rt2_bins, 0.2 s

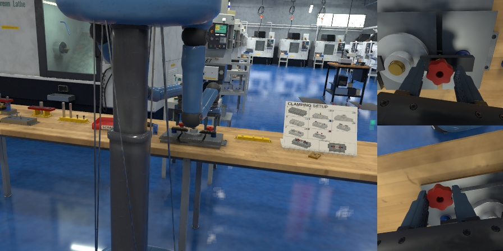R 391 -273 129, 0 0 -100, 0 100 0, 43. L 530 -79 96, 0 0 -100, 19 98 0, 52. Base. Camera -1271 -473 600, 95 18 -27, 21 -98 5

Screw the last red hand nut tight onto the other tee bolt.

0 128 128 128 128 128 128 167 128 128 128 128 127 208 115 128 128 128
